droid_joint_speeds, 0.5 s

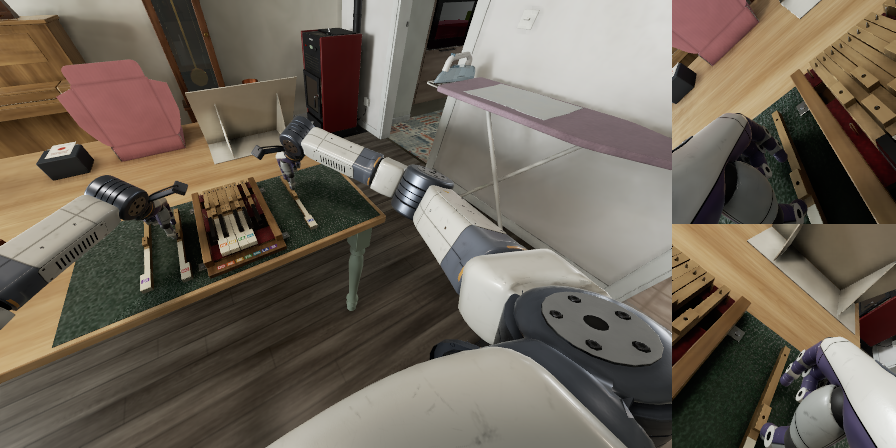R joints 71 29 -63 65 47 -66 34, 753 -219 840, 1 0 -100, 100 -2 1, 27, tips 15 18 125, 15 77 125, 6 43 75, -9 41 66, -21 39 59. L joints 77 24 -81 65 51 -60 47, 745 140 810, 1 0 -100, -100 1 -1, 28, tips 15 -17 124, 15 -76 125, 6 -43 74, -10 -40 66, -22 -39 59. Torso joints 587. Base. Camera 120 -40 1300, 60 -34 -72, -49 -87 0

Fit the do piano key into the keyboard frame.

[-0.09, 0.03, 0.00, -0.01, -0.03, 0.09, 0.00, 0.72, 0.000, 0.000, 0.000, 0.000, 0.000, 0.000, 0.000, 0.000, 0.000, 0.000, 0.000, 0.000, 0.000, 0.000, 0.000, 0.00, 0.00, 0.00, 0.00, 0.00, 0.00, 0.00, 0.71, 0.000, 0.000, 0.000, 0.000, 0.000, 0.000, 0.000, 0.000, 0.000, 0.000, 0.000, 0.000, 0.000, 0.000, 0.000, 0.000, 0.000, 0.000, 0.000]
